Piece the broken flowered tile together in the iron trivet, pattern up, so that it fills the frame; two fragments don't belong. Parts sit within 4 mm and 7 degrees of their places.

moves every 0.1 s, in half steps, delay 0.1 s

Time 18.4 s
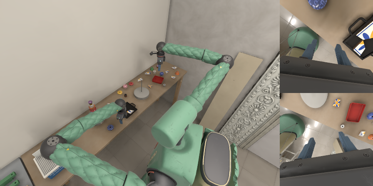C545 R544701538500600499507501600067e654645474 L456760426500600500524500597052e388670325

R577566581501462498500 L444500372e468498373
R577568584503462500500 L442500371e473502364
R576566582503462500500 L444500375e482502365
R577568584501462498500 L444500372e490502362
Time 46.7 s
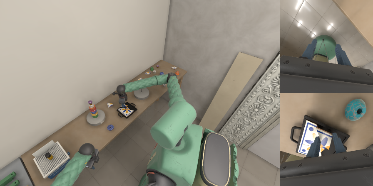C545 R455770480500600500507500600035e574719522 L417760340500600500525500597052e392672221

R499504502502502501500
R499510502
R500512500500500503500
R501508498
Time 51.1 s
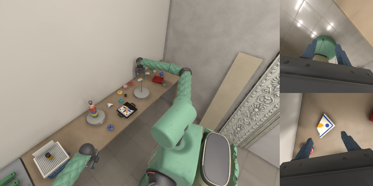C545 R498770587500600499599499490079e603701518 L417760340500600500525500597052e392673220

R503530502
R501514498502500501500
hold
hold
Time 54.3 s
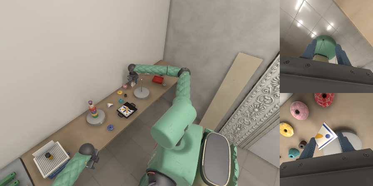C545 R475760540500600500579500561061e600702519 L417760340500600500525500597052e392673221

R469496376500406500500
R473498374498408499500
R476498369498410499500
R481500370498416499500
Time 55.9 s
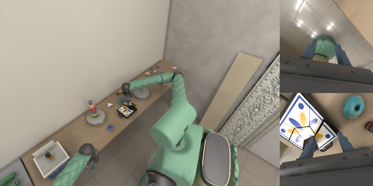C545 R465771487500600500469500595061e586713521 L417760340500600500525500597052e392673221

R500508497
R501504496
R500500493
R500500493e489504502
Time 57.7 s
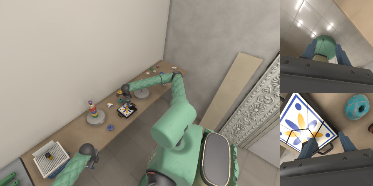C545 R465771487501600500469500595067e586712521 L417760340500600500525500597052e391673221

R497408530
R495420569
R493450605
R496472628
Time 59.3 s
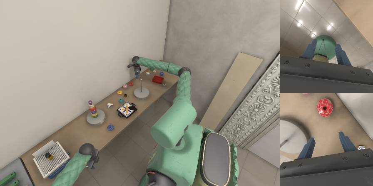C545 R491755579500600499480501598067e603700518 L417760340500600500525500597052e392673220

R577510606501520498500
R579510605501520498500
R579514605502520501500e478510509
R576528598502518501500
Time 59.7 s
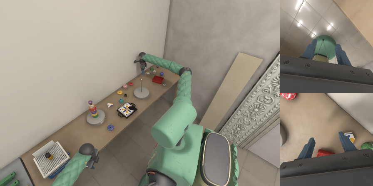C545 R508758602500600499495501600067e603700518 L417760340500600500525500597052e392673220

R569540588503514500500
R550560563501510498500
R529566537501508498500
R514556515
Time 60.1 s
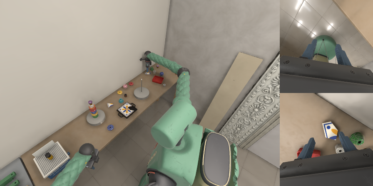C545 R521768619500600499504501600067e598704519 L417760340500600500525500597052e392673220

R505536504
R501514498
R501502496
hold
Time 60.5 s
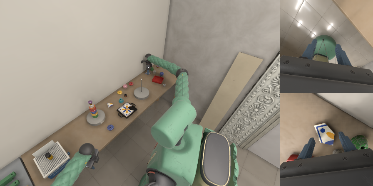C545 R522776621500600500505500600067e597705519 L417760340500600500525500597052e392673220

hold
hold
hold
R500502497
R497510498
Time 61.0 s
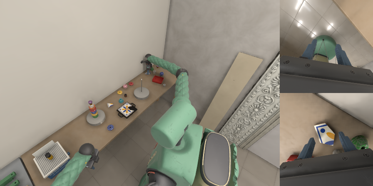C545 R522776621500600500505500600067e597706519 L417760340500600500525500597052e392673220

R498512499
R500508497
R501502498
R501498498502500501476
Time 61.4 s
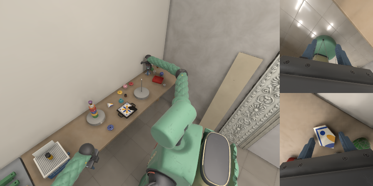C545 R521779621500600500505500600067e596707519 L417760340500600500525500597052e392673220

hold
R501498496500500500500
R501498496
hold
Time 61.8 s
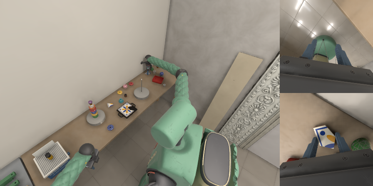C545 R521779621500600500505500600049e596706519 L417760340500600500525500597052e392673220

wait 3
R501480496
R498458493500498500500
R489428479500492500500
R475410456500482500500
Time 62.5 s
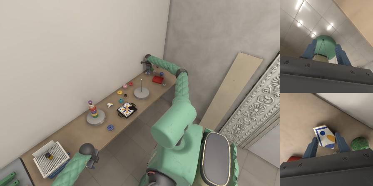C545 R521774620500600500504500600049e598704519 L417760341500600500525500597052e392673220

R458420426500468500500
R439444401500456500500
R432474391500450500500
R429492386497444500500
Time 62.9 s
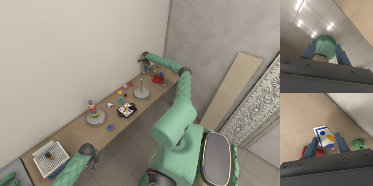C545 R510760604500600501479499598049e604699517 L417760340500600500525500597052e392673220

R427498382497440500500
R428498383499438502500
R429496378499434502500
R435496378497432500500
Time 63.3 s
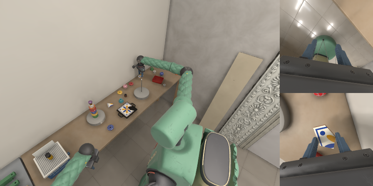C545 R495760579500600501438499579049e606699517 L417760340500600500525500597052e392673220

R438498373498428499500
R446498373500430500500
R452498368499428502500e478510509
R458498367499428502500e478510506
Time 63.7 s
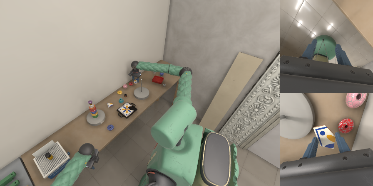C545 R482760553500600501407500538049e604700517 L417760340500600500525500597052e392673221

R464496365499428502500e475516506
R473498364498432499500e474516508
R480496364498434499500
R485496361499434502500
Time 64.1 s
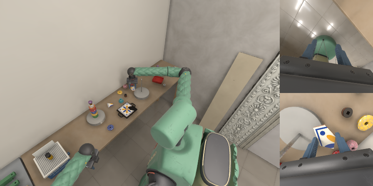C545 R475760525500600500401500487049e601701518 L417760340500600500525500597052e392673221

R495498361499438502500
R504498360498442499500
R511502360498448499500
R514508372498454499500
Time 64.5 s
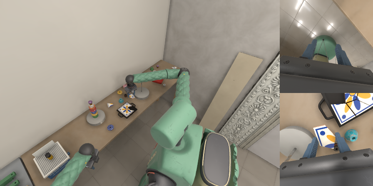C545 R474760495500600501417500445049e598704519 L417760340500600500525500597052e391673221

R515524394498464499500
R512536421498476499500
R507538455499488502500
R503532480
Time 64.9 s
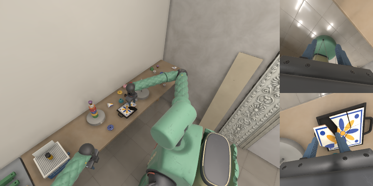C545 R477766475500600500432500427049e595708520 L417760340500600500525500597052e391672221

R502516494
R501504496
hold
hold
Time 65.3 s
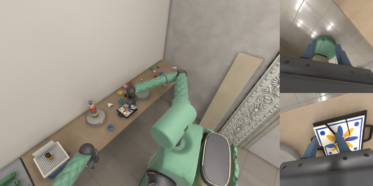C545 R477770474500600500432500427049e595708520 L417760340500600500525500597052e391672221

R500502500
R499510502500498500500
R500512500
R500508497
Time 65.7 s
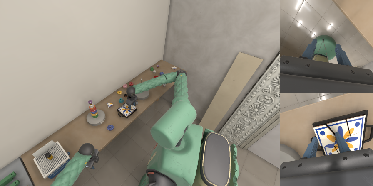C545 R476771474500600500433500426049e594709520 L417760340500600500525500597052e391672221

R497504498
R492500497
R494500498
R498504499
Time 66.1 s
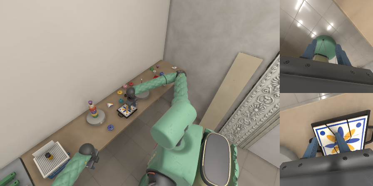C545 R475773474500600500433500426049e593710520 L417760340500600500525500597052e391672221

hold
hold
hold
R502496497500500500510
R501496498500500500506
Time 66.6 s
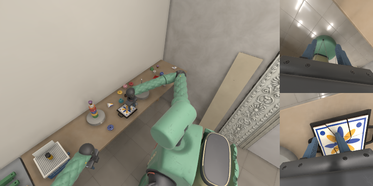C545 R476774474500600500433500426049e593710520 L417760340500600500525500597052e391672221

hold
hold
hold
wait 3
R501482496
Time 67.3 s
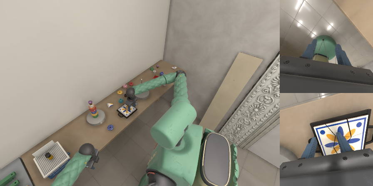C545 R475774474500600500433499426055e593710520 L417760340500600500525500597052e391672221

R501460496
R501428498e490488503
R501402498e489480504
R497384498
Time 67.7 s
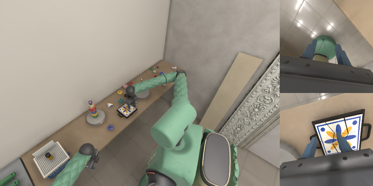C545 R475766474500600500433499426055e593708520 L417760340500600500525500597052e391673221

R491378496
R479398491
R468420489
R466454489
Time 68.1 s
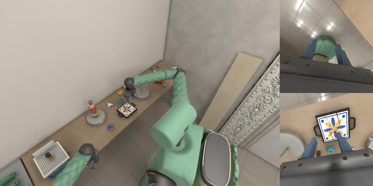C545 R473742474499600500433499426055e589705521 L417760340500600500525500597052e391673221

R472480491
R485492494
hold
hold
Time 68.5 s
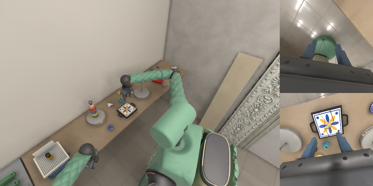C545 R467736472500600499433499426055e580707522 L417760340500600500525500597052e391673221

hold
hold
hold
R500498497
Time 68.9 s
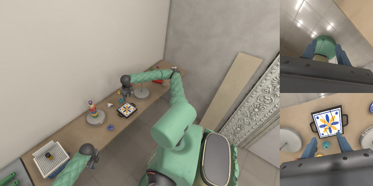C545 R467736472500600500433499426055e580707522 L417760340500600500525500597052e391673221

R500500497
hold
hold
hold
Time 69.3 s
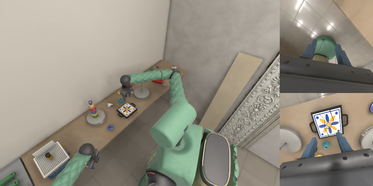C545 R467737472500600500433499426055e580708522 L417760340500600500525500597052e391673221

hold
hold
hold
hold
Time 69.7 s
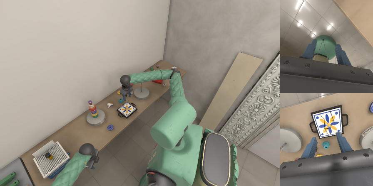C545 R467737472500600500433499426055e580708522 L417760340500600500525500597052e391673221

hold
hold
hold
hold
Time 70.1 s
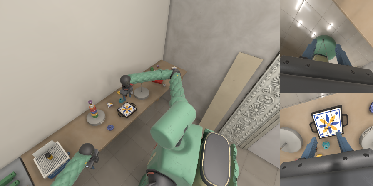C545 R467737472500600500433499426055e580708522 L417760340500600500525500597052e391673221

done
